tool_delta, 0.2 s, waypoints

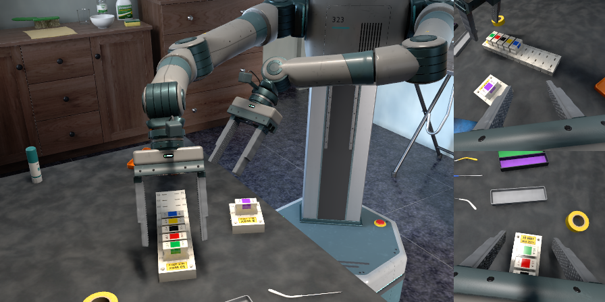R -104 532 733, 7 87 -49, -99 0 -15, 98. L -9 525 1010, -50 71 -50, -70 0 71, 72. Camera 614, -1 44 90, 100 1 0

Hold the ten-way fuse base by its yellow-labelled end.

R496500506 L500500500
